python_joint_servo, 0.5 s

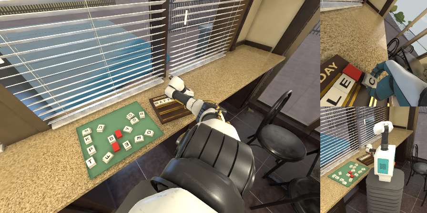R joints 2 56 65 21 -88 106, 255 -737 45, -1 -1 -100, -54 -84 1, 29, tips 15 26 124, 24 69 125, 6 69 125, -10 43 56, -22 42 51. Torso joints 442. Base. Head -56 46. Camera 36 -74 676, 39 -57 -72, -83 -56 0
arm.servo_j([0.030, 0.985, 1.138, 0.372, -1.528, 1.859])
arm.gripper.move(0.029)
arm.move_thumb(0.015, 0.026, 0.124)
arm.move_index(0.024, 0.069, 0.125)
arm.move_middle(0.006, 0.069, 0.125)
arm.move_ring(-0.010, 0.043, 0.056)
arm.move_little(-0.022, 0.042, 0.051)
torso.move(0.442)
base.move(0.000, 0.000, 0.000)
head.move(-0.978, 0.800)

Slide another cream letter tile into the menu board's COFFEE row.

arm.servo_j([0.061, 0.951, 1.092, 0.328, -1.509, 1.841])
arm.gripper.move(0.014)
arm.move_thumb(0.016, 0.042, 0.120)
arm.move_index(0.023, 0.062, 0.124)
arm.move_middle(0.006, 0.061, 0.122)
arm.move_ring(-0.010, 0.044, 0.055)
arm.move_little(-0.021, 0.041, 0.051)
head.move(-0.975, 0.800)
